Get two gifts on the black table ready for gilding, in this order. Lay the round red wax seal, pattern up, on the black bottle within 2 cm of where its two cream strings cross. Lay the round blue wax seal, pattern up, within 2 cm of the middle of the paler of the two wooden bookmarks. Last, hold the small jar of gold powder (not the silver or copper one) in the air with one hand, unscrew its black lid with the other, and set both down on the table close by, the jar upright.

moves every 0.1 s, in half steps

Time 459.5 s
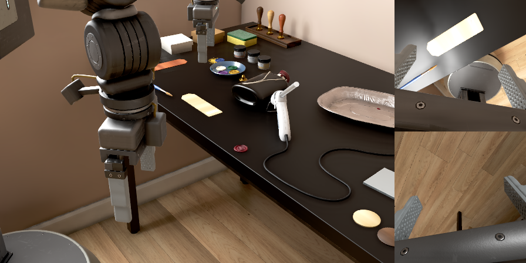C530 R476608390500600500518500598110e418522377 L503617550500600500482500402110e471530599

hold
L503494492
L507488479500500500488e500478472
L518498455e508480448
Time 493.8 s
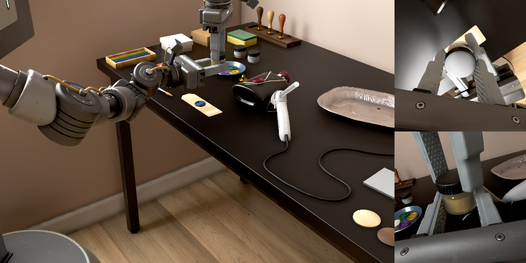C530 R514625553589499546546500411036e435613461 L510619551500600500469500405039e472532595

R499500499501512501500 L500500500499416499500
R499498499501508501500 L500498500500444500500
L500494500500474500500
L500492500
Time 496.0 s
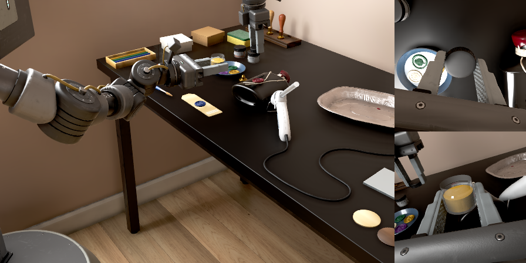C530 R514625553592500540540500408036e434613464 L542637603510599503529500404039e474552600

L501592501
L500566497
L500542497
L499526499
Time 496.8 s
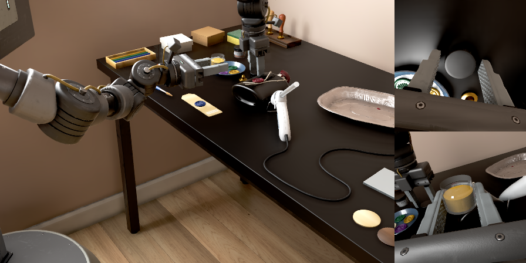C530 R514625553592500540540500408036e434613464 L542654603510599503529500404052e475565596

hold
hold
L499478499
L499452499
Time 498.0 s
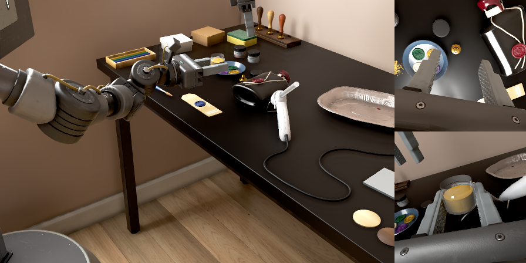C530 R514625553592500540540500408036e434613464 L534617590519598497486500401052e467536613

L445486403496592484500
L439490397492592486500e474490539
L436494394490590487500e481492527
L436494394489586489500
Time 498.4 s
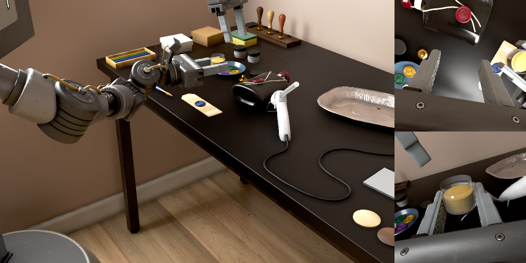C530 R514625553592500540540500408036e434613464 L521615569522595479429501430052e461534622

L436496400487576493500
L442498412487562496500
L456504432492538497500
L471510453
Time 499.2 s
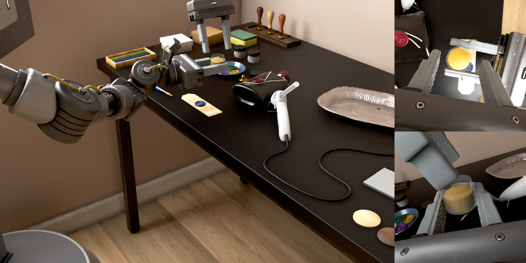C530 R514625553592500540540500408036e434613464 L510615551516593465408500460052e461535622

L500502500
L500516500
L500530500e506510494
L500534500
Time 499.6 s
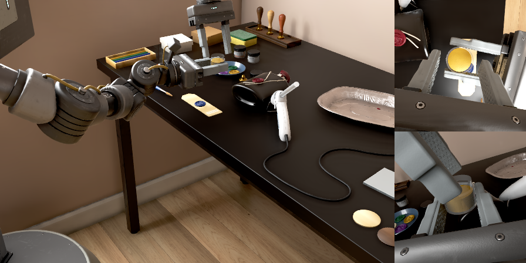C530 R514625553592500540540500408036e434613464 L510620551515593465408500460052e462537622

L500528500
L500516500
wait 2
L499498499500500500479
hold
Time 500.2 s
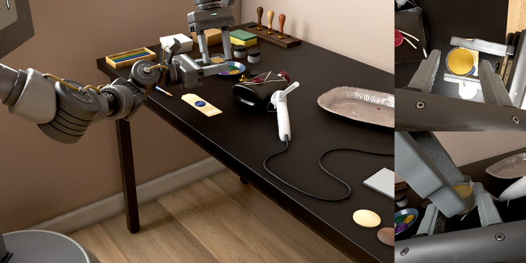C530 R514625553592500540540500408036e434613464 L510622551515593465408500460052e463539621

hold
L500500500
hold
hold
L500500500500500500495
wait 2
R499500499500500500520
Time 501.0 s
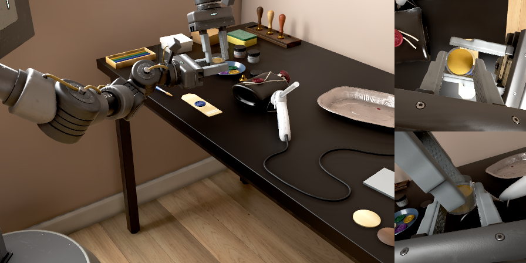C530 R514625553592500540540500408036e434613465 L510622551515592465408500460035e463539621

hold
hold
hold
hold
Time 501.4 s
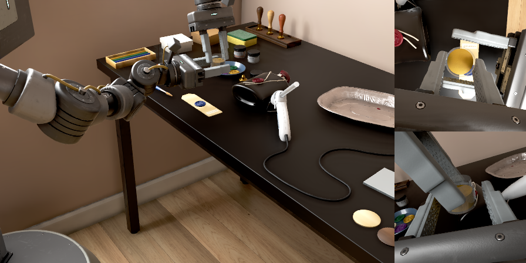C530 R514625553592500540540500408056e434613464 L510623551515592465408500460035e463539621

hold
R494498497 L501490504
R485500493 L507474513
R473500490500500500504 L519472534500496500500
R463500485 L535488561500488500500
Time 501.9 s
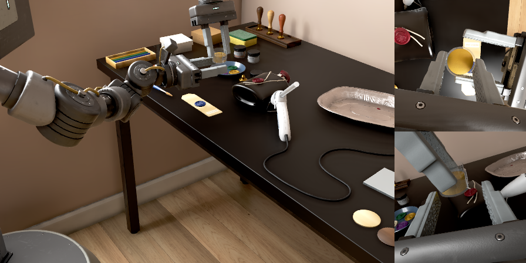C530 R511625551592500540540500408058e433614462 L512619554516592465409500459035e461537623

R455500480500500500505 L550510583500482500500
R447500477 L555528594500478500500e488518522
R444500474500500500503 L557536596501476499500e491518517
R442500475 L555538594501474499500
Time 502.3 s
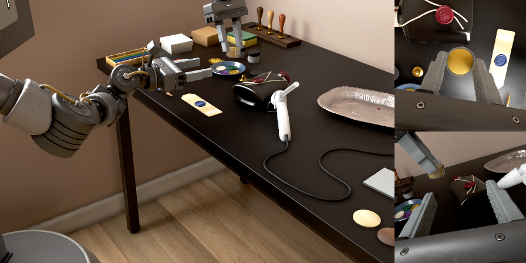C530 R501625547591501540540500409066e432617456 L523623573520593468416500446035e459540628

R449500477 L555538594501474499500
R456500481 L555538597500474500500
R466500485501502499503 L555538597500474500500
R473500490 L555538594501474499500
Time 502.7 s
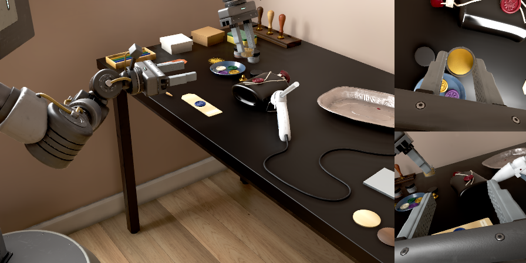C530 R491625543592500540540500408069e430620453 L534631593525593472427499432035e459547629

R482498493 L555538594501476499500e517528480
R493498496499500499500 L557540596501478499500
L553544586501484499500
L543552570501488499500
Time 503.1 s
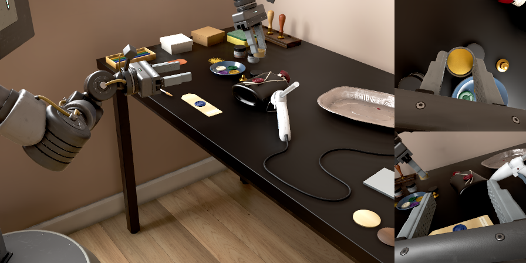C530 R489625542592500540540500408069e430621452 L545640612529593477438500421035e464555623

R500500500 L529552547
L514546520
L503534503
L500522497
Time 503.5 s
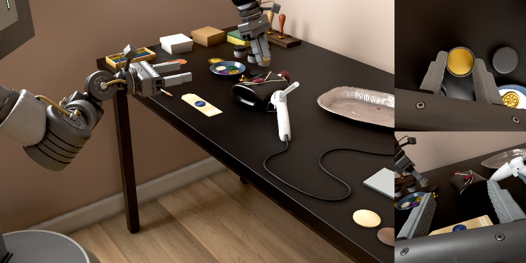C530 R489625542592500540540500408069e430621452 L549649619530593478440500420035e468565616

L500514500500500500514
hold
hold
hold
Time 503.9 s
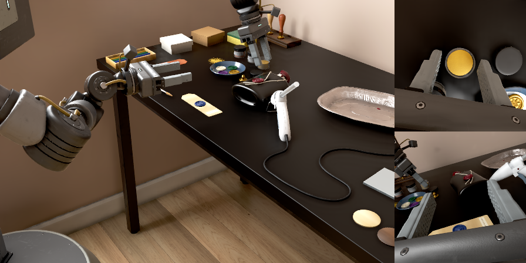C530 R489625542592500540540500408069e430621452 L549651619530593478440500420049e468566615

L499498499
hold
hold
L499480499
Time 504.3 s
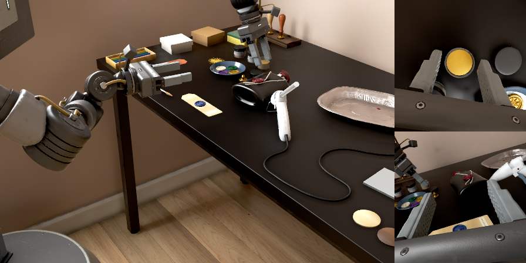C530 R489625542592500540540500408069e430621452 L549651619530593478440500420049e468566615

L499458499
L492434497
L479420495500498500510
L458416488e454424564
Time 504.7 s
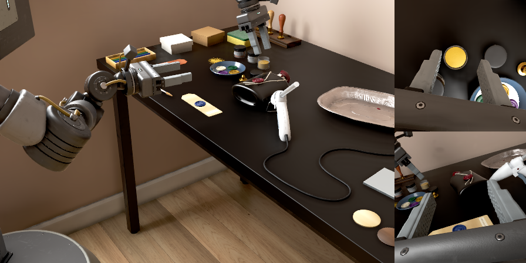C530 R489625542592500540540500408069e430621452 L548642618531593478440501420049e465556621

L441420482499500501517e442426576
L434432481
L437444481500502500504
L448462484
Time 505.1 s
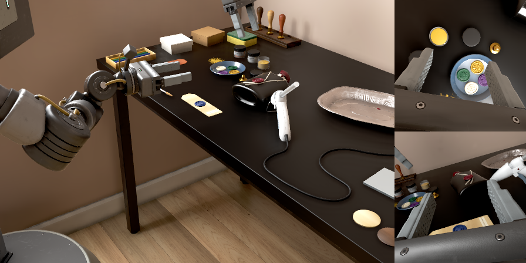C530 R489625542592500540540500408069e430621452 L535625614531592478441501420070e453544636

L463474488499500501500
L480486494
hold
hold
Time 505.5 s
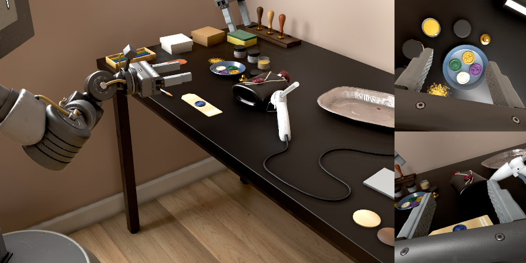C530 R489625542592500540540500408069e430621452 L530621613531592477441500420070e448542640

hold
hold
hold
hold
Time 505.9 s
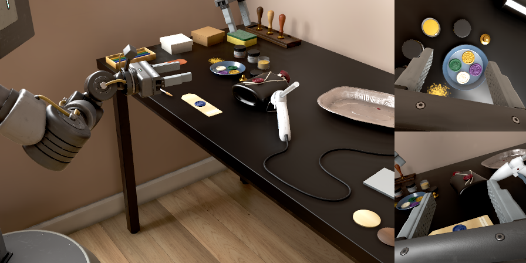C530 R489625542592500540540500408069e430621452 L530621613531592477441500420070e449542640

hold
hold
hold
hold
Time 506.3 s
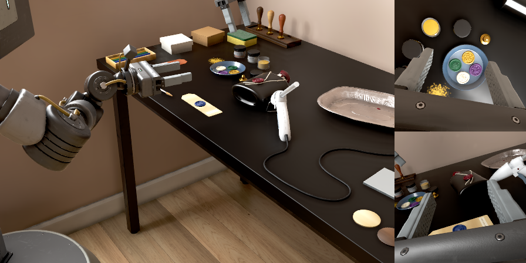C530 R489625542592500540540500408069e430621452 L530621613530593477441500420070e449542640

done
